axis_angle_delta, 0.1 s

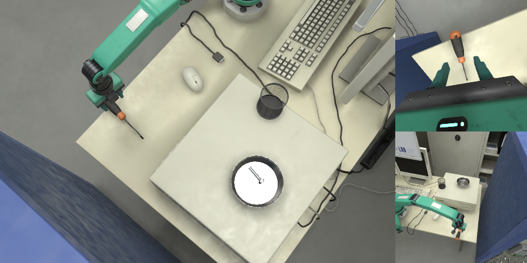R 399 -507 101, 0 0 -100, -61 79 0, 57. Camera 903 -245 1289, -30 1 -96, 10 99 -2

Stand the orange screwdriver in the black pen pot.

position: -0.8 -1.3 -1.7; rotation: 0.39 0.11 0.91 0.4
